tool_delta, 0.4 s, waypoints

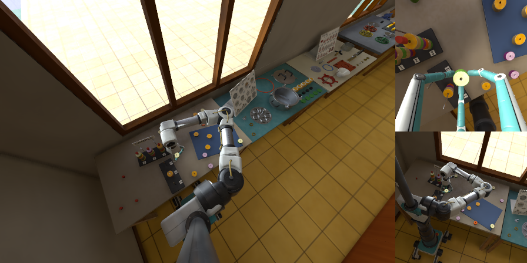R -156 932 307, 0 100 1, 87 1 -49, 36, tips 0 -24 199, 22 12 199, -20 12 199. Base. Camera 1093, 0 88 48, 100 0 0

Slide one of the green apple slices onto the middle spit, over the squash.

R377509476500499500485t500510498i486491495m512492496
